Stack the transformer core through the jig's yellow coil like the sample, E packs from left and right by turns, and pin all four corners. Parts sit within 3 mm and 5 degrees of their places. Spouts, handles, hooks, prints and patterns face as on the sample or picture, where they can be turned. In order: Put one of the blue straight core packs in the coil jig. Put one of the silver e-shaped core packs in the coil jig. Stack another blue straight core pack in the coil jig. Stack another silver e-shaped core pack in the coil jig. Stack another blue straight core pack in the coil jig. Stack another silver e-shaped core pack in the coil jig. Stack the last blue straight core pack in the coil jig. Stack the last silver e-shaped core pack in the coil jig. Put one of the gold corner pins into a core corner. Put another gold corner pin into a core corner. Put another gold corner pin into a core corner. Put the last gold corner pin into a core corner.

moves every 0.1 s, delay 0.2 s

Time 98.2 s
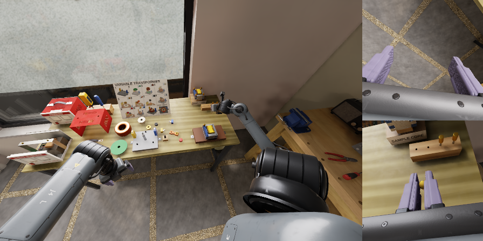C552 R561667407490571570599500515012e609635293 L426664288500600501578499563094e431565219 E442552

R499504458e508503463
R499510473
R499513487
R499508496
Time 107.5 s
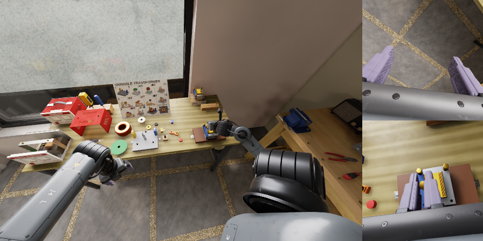C552 R548666369489571570599500515012e617634266 L426664288500600501578499563094e431565219 E442552

R499509499
R499503500
R500500500
hold
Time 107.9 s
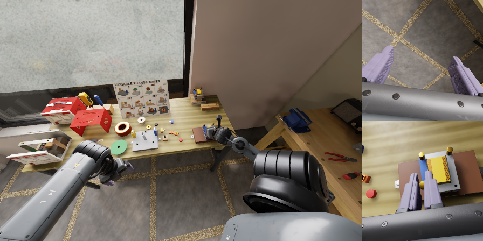C552 R547670365489571570599500515012e620630266 L426664288500600501578499563094e431565219 E442552

hold
R500502500
R500504500
R500506500
R500506500
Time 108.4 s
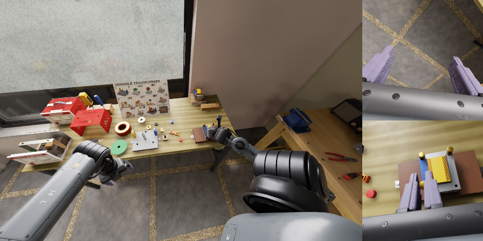C552 R547671365489571570599500515012e621630267 L426664288500600501578499563094e431565219 E442552

R500505500
R500505500
R500505500
R500505500
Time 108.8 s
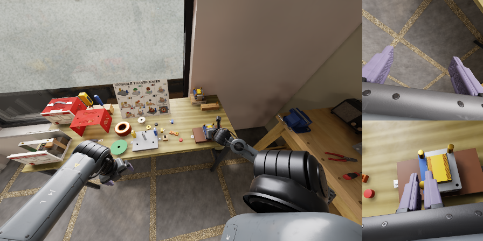C552 R547673365489571570599500515012e621630267 L426664288500600501578499563094e431565219 E442552

R500506500
R500506500
R500505500
R500505500
